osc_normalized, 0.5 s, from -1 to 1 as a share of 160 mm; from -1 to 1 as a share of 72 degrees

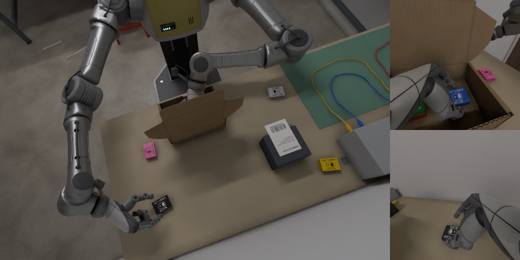R 853 -245 54, -18 72 -67, 97 23 -2, 33, tips 13 16 134, 17 85 135, 7 47 80, -11 43 71. L 574 -96 21, 5 -58 -81, -99 -10 2, 32, tips 13 -17 134, 17 -83 135, 7 -47 71, -11 -45 64. Base. Camera 911 -59 765, -36 1 -93, 25 96 -9

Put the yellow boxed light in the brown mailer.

[0.000, 0.000, 0.000, 0.000, 0.000, 0.000, 0.36, 0.000, 0.000, 0.000, 0.000, 0.000, 0.000, 0.000, 0.000, 0.000, 0.000, 0.000, 0.000, -0.012, 0.048, 0.174, 0.000, 0.000, 0.000, 0.35, 0.000, 0.000, 0.000, -0.006, -0.001, 0.000, 0.000, -0.001, 0.038, 0.001, 0.002, 0.023, 0.000, 0.000, 0.000]
